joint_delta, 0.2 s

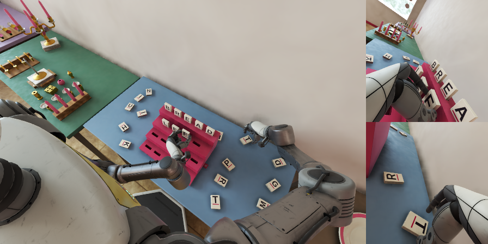R joints 62 45 -106 54 -13 27 89, 715 -242 37, 1 2 -100, 54 84 2, 35, tips 13 15 134, 16 86 136, 6 47 80, -11 44 72. L joints 2 -1 -56 114 105 103 -35, 470 25 152, 93 1 -37, 2 -100 3, 23, tips 14 -23 134, 16 -74 135, 7 -49 68, -11 -47 60. Torso joints 811. Base. Camera 153 -206 852, 44 33 -83, 58 -81 -2

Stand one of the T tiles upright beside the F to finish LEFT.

R500500500500500500500501t499500500m500500500r500500500 L497501502488503493513484t501491499i501508498m500500500r500500500
